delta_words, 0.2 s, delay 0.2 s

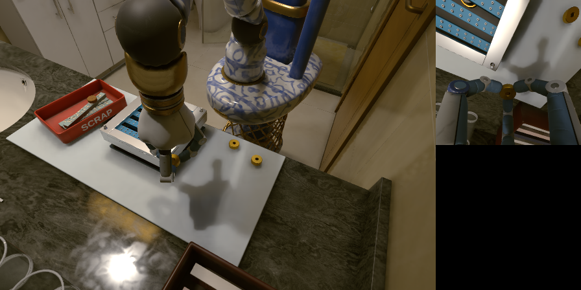R -69 382 269, 0 100 -1, 86 -1 -51, 21, tips 0 -20 132, 16 9 132, -16 8 132. Camera 481, 3 77 64, 100 -4 0

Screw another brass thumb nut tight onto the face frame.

R left 19 up 4 away 21 ccw 47 close 14t500502499i494497497m506497496
